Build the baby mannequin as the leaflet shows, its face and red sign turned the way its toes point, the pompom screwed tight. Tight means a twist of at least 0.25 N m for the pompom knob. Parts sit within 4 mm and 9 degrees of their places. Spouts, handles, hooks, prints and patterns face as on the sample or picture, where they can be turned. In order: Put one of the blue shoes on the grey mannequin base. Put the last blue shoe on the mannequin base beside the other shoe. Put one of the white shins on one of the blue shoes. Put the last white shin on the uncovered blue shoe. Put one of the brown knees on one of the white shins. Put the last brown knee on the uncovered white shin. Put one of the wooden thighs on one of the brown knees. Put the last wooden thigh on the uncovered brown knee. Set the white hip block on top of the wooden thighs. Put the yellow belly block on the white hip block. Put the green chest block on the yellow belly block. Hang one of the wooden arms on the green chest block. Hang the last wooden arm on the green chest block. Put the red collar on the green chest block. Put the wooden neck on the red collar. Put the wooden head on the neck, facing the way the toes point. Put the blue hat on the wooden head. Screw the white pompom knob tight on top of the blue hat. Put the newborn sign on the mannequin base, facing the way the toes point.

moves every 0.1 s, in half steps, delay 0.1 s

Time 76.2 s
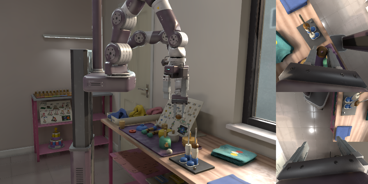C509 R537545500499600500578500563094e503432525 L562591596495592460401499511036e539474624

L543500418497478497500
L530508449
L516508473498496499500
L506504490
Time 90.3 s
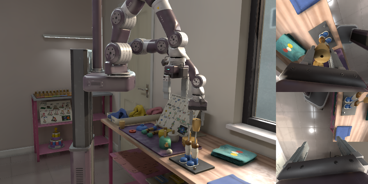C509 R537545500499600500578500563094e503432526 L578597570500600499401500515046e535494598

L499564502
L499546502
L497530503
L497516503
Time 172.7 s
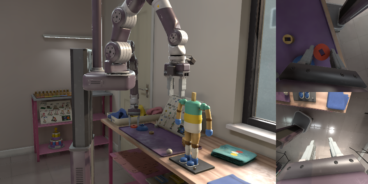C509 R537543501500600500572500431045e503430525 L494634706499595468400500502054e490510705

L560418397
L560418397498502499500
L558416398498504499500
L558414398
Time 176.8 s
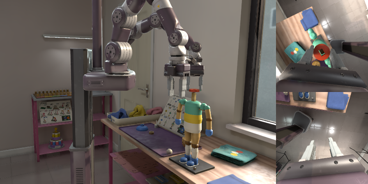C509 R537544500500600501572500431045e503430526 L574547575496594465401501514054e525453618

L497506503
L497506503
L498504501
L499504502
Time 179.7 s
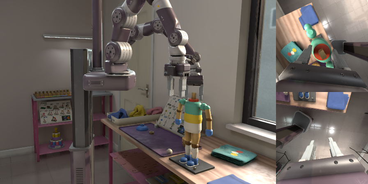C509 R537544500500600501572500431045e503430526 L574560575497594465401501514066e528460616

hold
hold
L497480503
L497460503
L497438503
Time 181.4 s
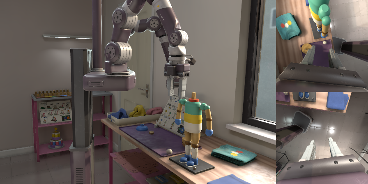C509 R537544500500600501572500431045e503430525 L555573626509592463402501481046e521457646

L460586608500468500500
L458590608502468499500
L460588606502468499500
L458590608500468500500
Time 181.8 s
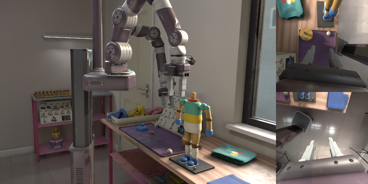C509 R537544501500600501572500431045e503430525 L547591648517592465409501459046e518472661

L460588608500468500500
L461588610502468499500
L460586608502470499500
L460584608502472499500
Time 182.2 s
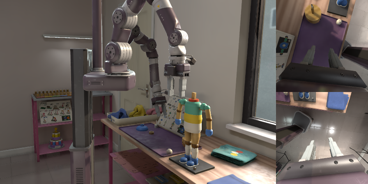C509 R537543501500600501572500431045e503430525 L539609670524592468420500440046e512489678

L459584610502474499500
L457584613502476499500
L459580610502478499500
L462572599502484499500
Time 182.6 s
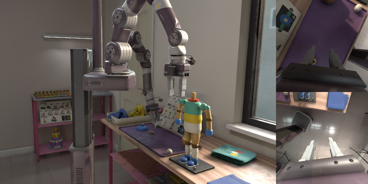C509 R537543501500600501572500431045e503430525 L531626692529591472431500428046e504507694

L468560581504490499500
L479546555504494499500
L487532530
L495516512
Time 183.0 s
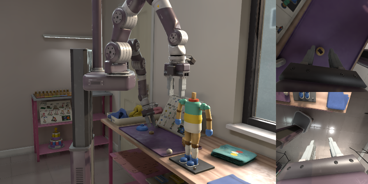C509 R537543501500600500572500431045e503430525 L526637705531591474435500424046e498518700

hold
hold
hold
L498500501
hold
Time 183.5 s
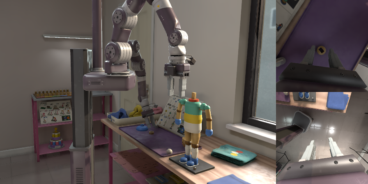C509 R537543501500600500572500431045e503430525 L526637705531592474435501424046e498519700

hold
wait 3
L499498496
hold
hold
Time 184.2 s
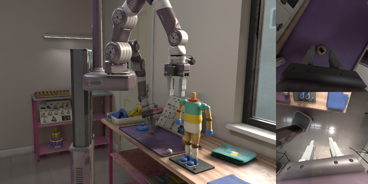C509 R537543501500600500572500431045e503430525 L526637705531592474435501424046e498519700

L499498498
hold
L498500499
L498512499
L499528498
L499540498
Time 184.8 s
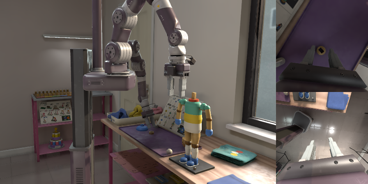C509 R537543501500600500572500431045e503430525 L526639705531592474435501424046e498522700

L499544498
L498536501
L498524501
L498510501
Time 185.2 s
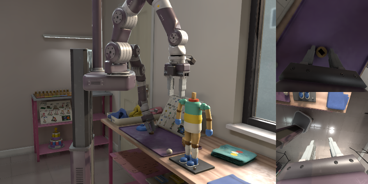C509 R537543501500600500572500431045e503430525 L526648705531592474435501424046e497530699

hold
hold
L500498500500500500460
L500498500500500500460
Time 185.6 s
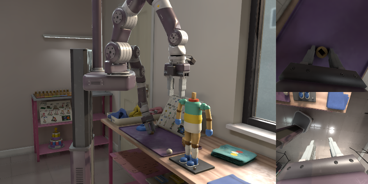C509 R537543501500600500572500431045e503430525 L526649705531592474435501424036e497531699

L498498499500500500464
L498498499
hold
hold
hold
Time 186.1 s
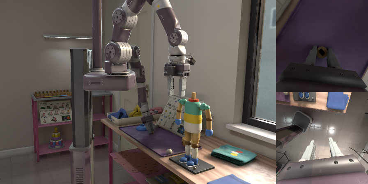C509 R537543501500600500572500431045e503430525 L526648705531592474435501424035e497531699

L499480498
L501460498
L511436487
L523420471498502501500
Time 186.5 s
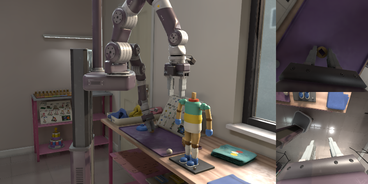C509 R537543501500600500572500431045e503430525 L527641704531592475435501424035e498523699

L541404450498508501500
L556396431498512501500
L564390421498516501500
L564388421498518499500
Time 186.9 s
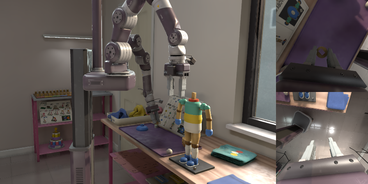C509 R537543501500600500572500431045e503430525 L538621692528592473430501429035e508501692

L563388424498520499500
L563386424498520499500
L561384424498522499500
L561384426498522501500
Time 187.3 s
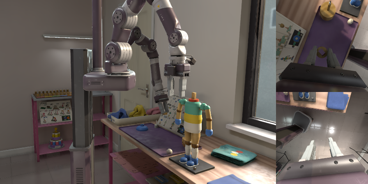C509 R537543501500600500572500431045e503430525 L551598676525592470420502439035e517480679

L561386426496524501500
L563384425496524501500
L561384426498524501500
L561386426498522501500
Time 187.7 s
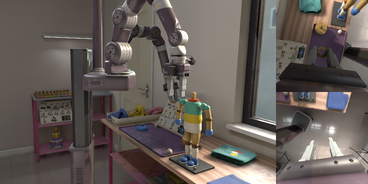C509 R537544501500600500572500431045e503430525 L564574661519592466412501453035e521462667

L564386423498520499500
L564390423498520499500
L568394422498518501500
L570400421498516501500
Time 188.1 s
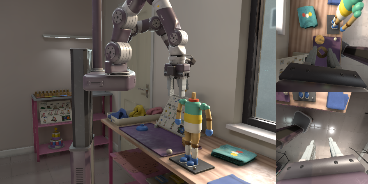C509 R537543501500600500572500431045e503430525 L577552645515592463406501466035e522450655

L568418422498512501500
L560440430498508499500
L545474451499504498500
L525498471
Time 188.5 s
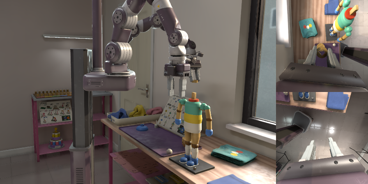C509 R537544500500600500572500431045e503430525 L590540631512592462404501472035e525449648

L510506489
L501500498
hold
hold
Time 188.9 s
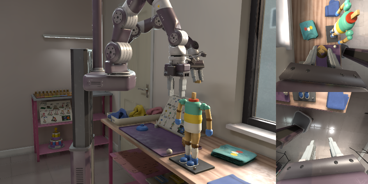C509 R537543501500600501572500431045e503430525 L592541630513592462404501472035e527450647

hold
hold
L497500503
L497500505
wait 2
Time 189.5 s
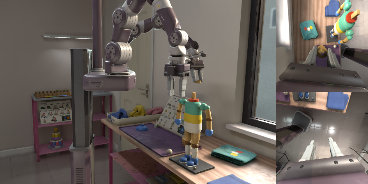C509 R537544500500600501572500431045e503430525 L592541630513592462404501472035e527450647

hold
B500500499
B498502493
B495506481
B492510467
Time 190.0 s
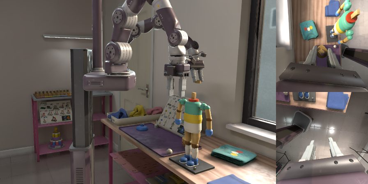C509 R536544500500600501571501430045e501430525 L592541629512592462404501473035e527450647

B490514454
B487517443
B485520434
B483523427
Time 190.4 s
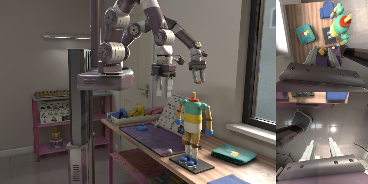C509 R516544496500600501560500420045e484430526 L590541615506592460401501487035e529450641

B483524423
B483524422
B483524423
B483523427
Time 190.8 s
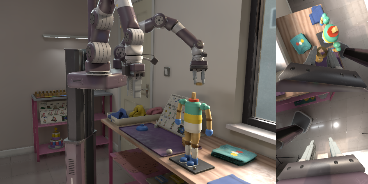C509 R486544494500600501541500409045e461430531 L584541595498592460400501509035e530450634

B485521432
B487517442
B490514454
B492510466
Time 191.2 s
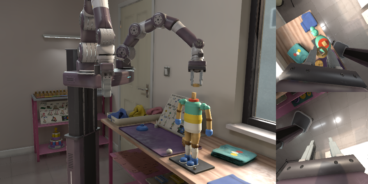C509 R461543499501600500524500403045e444430538 L576541580490592461404501527035e530450628

B495506480
hold
hold
hold
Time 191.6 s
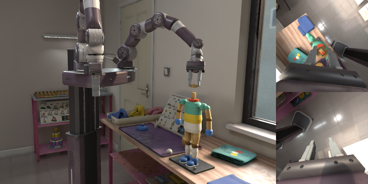C509 R454543501500600500519500402045e441430540 L573541576488592462405501532035e530450627

hold
hold
hold
L497508505
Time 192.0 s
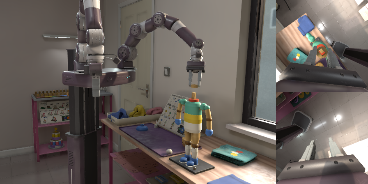C509 R455544500500600500519500402045e441430540 L574541575488592462405501532035e530450627

L499520504
L499524502
L499518502
L499508502
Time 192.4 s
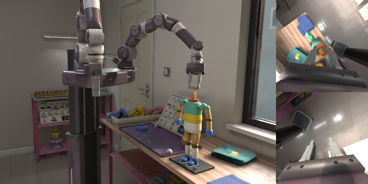C509 R455544501500600500519500402045e441430540 L573545576488592462405501532035e531452626

L499502502498500501500
L497498503
hold
hold
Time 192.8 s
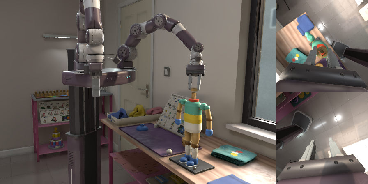C509 R454544501500600500519500402045e441430540 L573546576488591461405501532035e531453626

hold
L501500502
L500504500499500498500
L500506500
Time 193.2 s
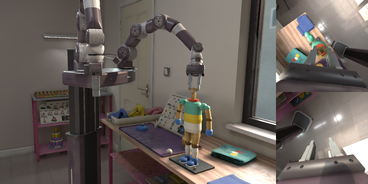C509 R455544501500600500519500402045e441430540 L574546575488591461405501532035e532453626

L499508502
L499506502
L499506502
L499506502
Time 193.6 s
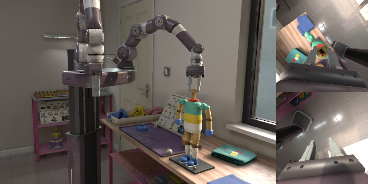C509 R454544501500600500519500402045e441430540 L574548575489591461405502532035e532454626

hold
L499504502
L497506503
L497508503
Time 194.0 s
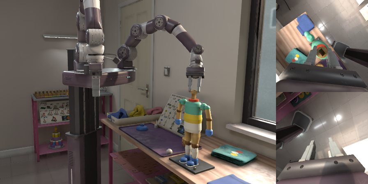C509 R454544501500600500519500402045e441430540 L574549575489591461405502532035e532455626

L499508504
L499510504
L499510502
L499510502
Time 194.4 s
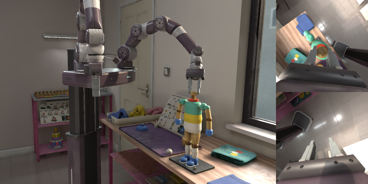C509 R454544500500600500519500402045e441430540 L574552575489591461405502532035e533456625

L499510502
L499510504
L499510502
L499510502
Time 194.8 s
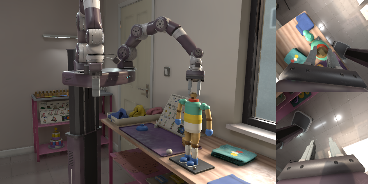C509 R454544501500600500519500402045e441430540 L574554575489591461405502532035e534457625

L499510502
L499510504
L499510504
L497506503
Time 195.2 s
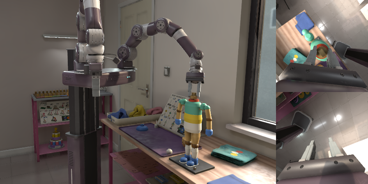C509 R454544500500600500519500402045e441430540 L574556575489591461405502532035e535459624

hold
hold
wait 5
L499498502499500498512
hold
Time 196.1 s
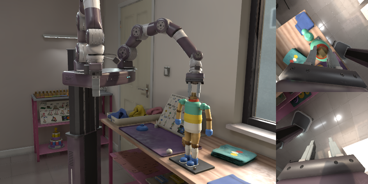C509 R454544501500600500519500402045e441430540 L573557575489591461405502532037e534459624

hold
hold
L499498502
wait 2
L499480502
L499462504
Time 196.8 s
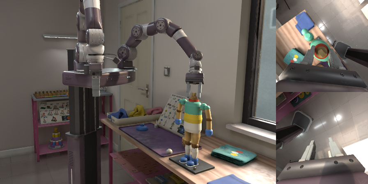C509 R455544501500600500519500402045e441430540 L573557575489591461405503532047e534458625

L500440506
L498434515
L504452540
L510490568501498502500
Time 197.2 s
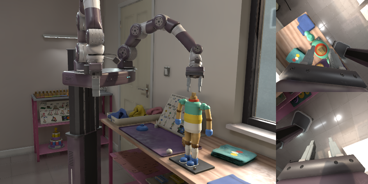C509 R454544501500600500519500402045e441430540 L574545577490591460405503532047e531451628

L517536595501494502500
L518568609501490502484
L519588611500488500500
L516596607500488500500
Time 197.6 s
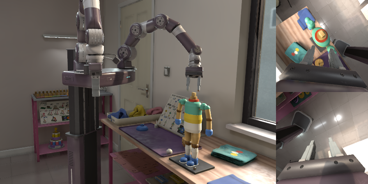C509 R454544501500600500519500402045e441430540 L577554596491591460404502527031e536455638

L514602602502486499500
L515604595502486499500
L514610592502486499500
L514614585502488499500
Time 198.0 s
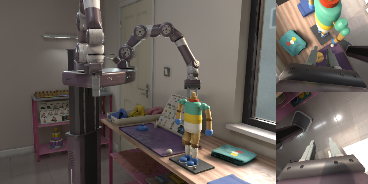C509 R454543501500600500519500402045e441430540 L581575617494591459402501518031e545469648

L512620577502488499500
L511622565502488499500
L506616546502490499500
L503600526501494498500
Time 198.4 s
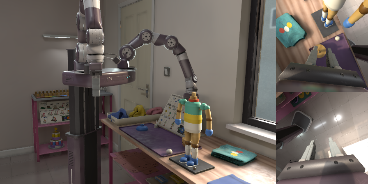C509 R455543501500600500519500402045e441430540 L583600631496591459400500510031e551490656

L501570512501496498500
L499544504
L500520500
hold
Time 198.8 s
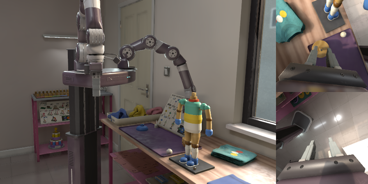C509 R455543501500600500519500402045e441430540 L584613634497591459400500508031e552500657

hold
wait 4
L498498499
hold
hold
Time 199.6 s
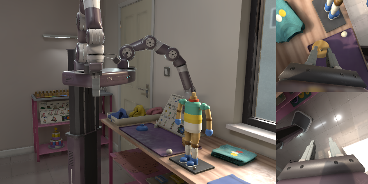C509 R455543501500600500519500402045e441430540 L584614633498592460400501508031e552500657

hold
L498512501
L498526501
L496548499
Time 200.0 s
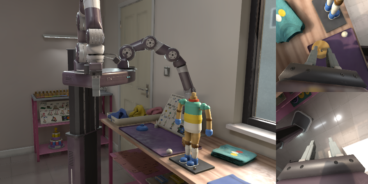C509 R455543501500600500519500402045e441430540 L584616633498592460400501508031e552503657

L498560501
L498558501
L498546501
L498530501
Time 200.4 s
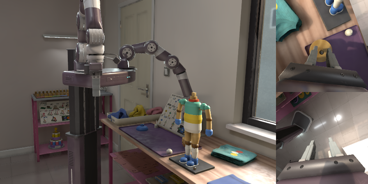C509 R455543501500600500519500402045e441430540 L584628633497591460400500508031e551514656

L498520501
L499510502
hold
hold
